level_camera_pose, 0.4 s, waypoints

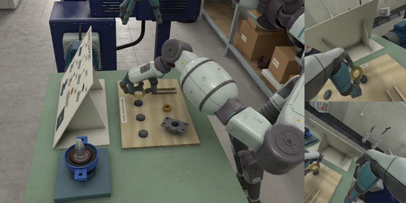R -16 461 1133, 0 100 0, -99 0 -14, 119, tips 21 -14 152, 30 130 154, 6 130 155. L -16 676 924, -4 98 19, 99 1 16, 29, tips 23 -24 136, 24 -92 137, 9 -55 81. Base. Camera 1658, 3 61 79, 100 -5 0
R496615533500600500401500486119t500500500i500500500m500500500 L496669481496598519599501516029t500500500i500500500m500500500 B500500500

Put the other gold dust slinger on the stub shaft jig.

L497657459497598520599500516013t500496499i501504499m500499498
